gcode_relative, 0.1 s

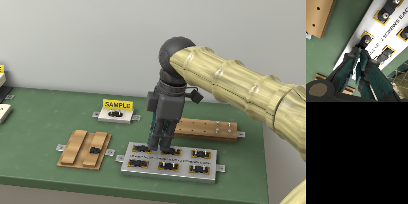R 820 -8 846, -10 15 -98, -86 -51 1, 6. Camera -6 -358 1533, 77 34 -54, 41 -91 0

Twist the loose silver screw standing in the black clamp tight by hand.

G91 G1 X2.4 Y1.1 Z0.0 A0.0 B0.0 C-8.3 S0.0
